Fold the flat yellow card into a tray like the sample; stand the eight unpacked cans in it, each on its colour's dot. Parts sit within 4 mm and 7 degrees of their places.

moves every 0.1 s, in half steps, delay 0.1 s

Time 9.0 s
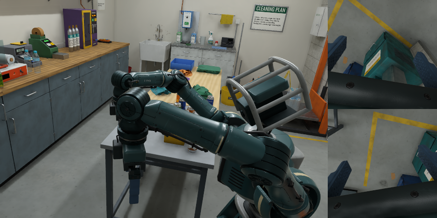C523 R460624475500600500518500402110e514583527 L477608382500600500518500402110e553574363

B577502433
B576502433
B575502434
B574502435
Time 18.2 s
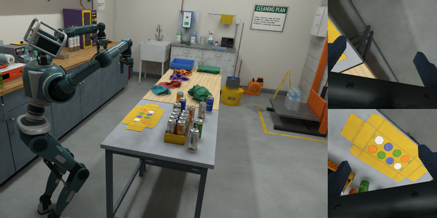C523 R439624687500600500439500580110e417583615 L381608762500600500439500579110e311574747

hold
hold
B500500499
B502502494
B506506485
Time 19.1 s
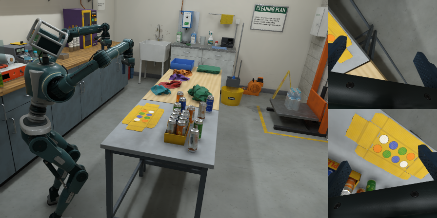C523 R443624682500600500446500584110e415583613 L391608762500600500446500584110e318574752

B524523438
B526525432
B528526427
B530528422
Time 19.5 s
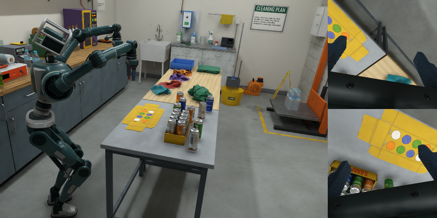C523 R450624671500600500463500593110e410583609 L414608759500600500462500593110e339574762

B532529419
B532529418
B533530417
B531529420
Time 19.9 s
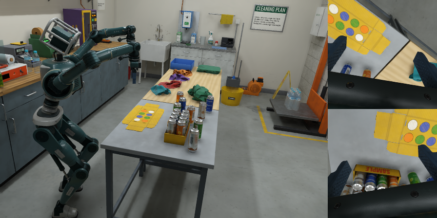C523 R456624655500600500486500599110e403583604 L442608749500600500485500599110e370574769

B531528421
B530527424
B528526429
B524524436
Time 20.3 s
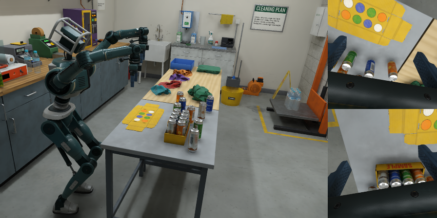C523 R458624638500600500509500600110e395583601 L466608733500600500508500600110e401574770

B521521443
B518518451
B515514460
B512511469
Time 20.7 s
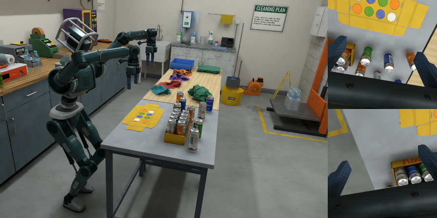C523 R457624627500600500525500597110e388583600 L480608719500600500524500597110e423574765

B508508480
B504504490
hold
hold
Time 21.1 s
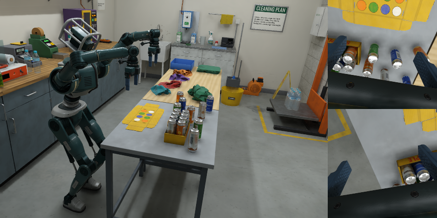C523 R457624623500600500530500595110e386583600 L485608714500600500529500596110e432574762

hold
hold
hold
E512508
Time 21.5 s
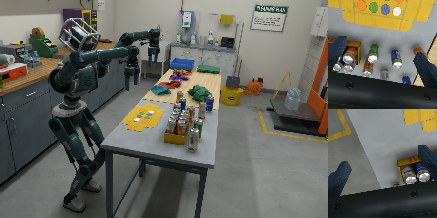C523 R457624623500600500530500595110e386583600 L484608714500600500529500596110e431574762

E539524
E571543
E593556
E595558
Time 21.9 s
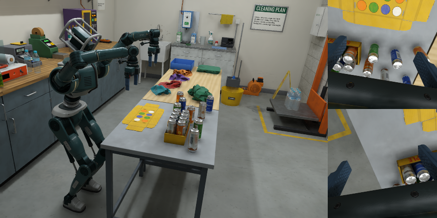C523 R457624623500600500530500595110e386583600 L484608714500600500529500596110e431574762

E573545
hold
hold
hold
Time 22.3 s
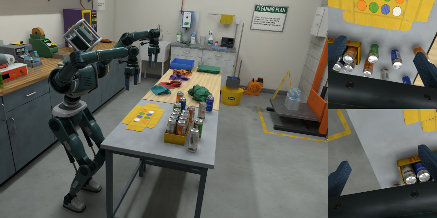C523 R457624623500600500530500595110e386583600 L484608714500600500529500596110e431574762

hold
hold
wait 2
R500526518500516500460 L497528512500484500460e507512529
R500552538500530500460 L493558523500470500460e507518551
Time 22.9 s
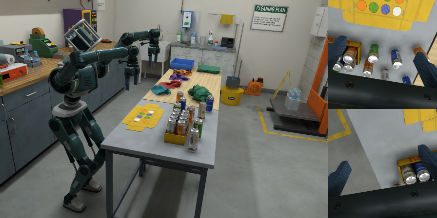C523 R457624623500600500530500595110e386583600 L484608714500600500529500596110e431574762

R501564548500536500460 L493572531500464500460
R501562546500536500460 L493568531500462500460e502520555
R501562544500538500460 L491568529500462500460e508526553
R501562544500538500460 L491570529500462500460e510534553
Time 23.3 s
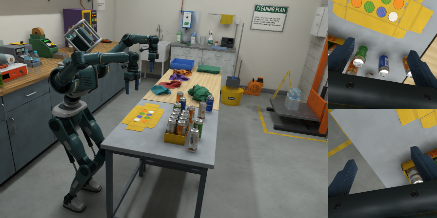C523 R457636631500600500551500586083e388584600 L483621719500600500505500600082e432577773

R501562546500536500460 L493568529498464500460e509536549
R499562546502536500460 L491570529498464500460e509540547
R501562546502536500460 L491568529500464500460e507540543
R501560544500538500460 L493568529500462500460e508542541
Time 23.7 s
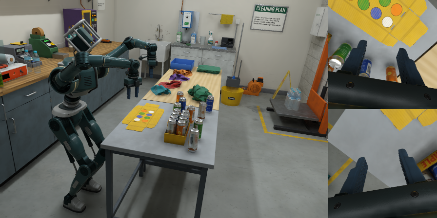C523 R457649641500600500573500569047e392585604 L481636725500600500478500598046e434585784

R501562544500538500462 L493570529500462500464e508544541
R501562546500536500500 L493570531500462502500
R499564546500536500500 L491570529500462502500e502542536
R499562544500536498500 L491568529500464500500e500542534
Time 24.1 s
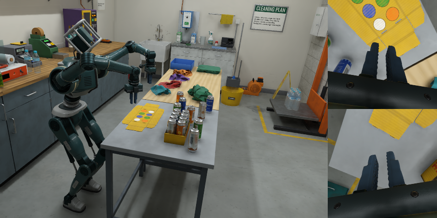C523 R457662650500600500589501547011e397586609 L479651732500600500452500588010e436594792

R501562544500538498500 L493570529500464500500
R501560544500538500500e531528525 L493568529500464500500e497538530
R501562544500538500500 L491570531500462500500e497544530
R501562546502536500500 L493568529500462500500e495542530
